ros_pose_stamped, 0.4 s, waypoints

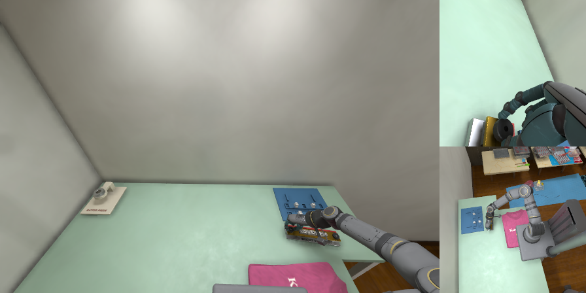R 405 -157 845, 0 -1 -100, 59 80 -1, 5, tips 3 27 104, 24 51 105, 5 38 58. Base. Camera 27 161 1576, 81 3 -58, 3 -100 0
pose: {position: {x: 0.4048, y: -0.1568, z: 0.8454}, orientation: {x: -0.313, y: -0.950, z: 0.004, w: 0.001}}
gripper: {position: 0.0053}
thumb: {thumb_x: 0.0029, thumb_y: 0.0265, thumb_z: 0.1044}
index: {index_x: 0.0243, index_y: 0.0513, index_z: 0.1054}
middle: {middle_x: 0.0052, middle_y: 0.0376, middle_z: 0.0580}
base: {forward: 0.0000, left: 0.0000, turn_left: 0.000}

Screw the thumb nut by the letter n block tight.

pose: {position: {x: 0.4048, y: -0.1569, z: 0.8453}, orientation: {x: -0.313, y: -0.950, z: 0.004, w: 0.001}}
gripper: {position: 0.0000}
thumb: {thumb_x: 0.0163, thumb_y: 0.0355, thumb_z: 0.1003}
index: {index_x: 0.0151, index_y: 0.0435, index_z: 0.1013}
middle: {middle_x: 0.0052, middle_y: 0.0376, middle_z: 0.0573}
base: {forward: 0.0000, left: 0.0001, turn_left: 0.000}
